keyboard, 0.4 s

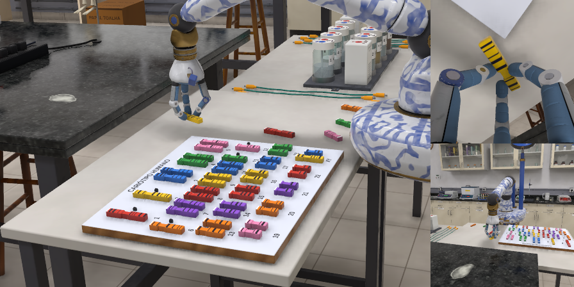R -100 587 1779, -1 100 1, -95 -1 30, 19, tips 0 -18 146, 16 9 146, -15 8 145. Base. Camera 1506, -2 35 93, 100 5 0

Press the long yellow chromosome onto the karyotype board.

> d7 s102 q12 x15
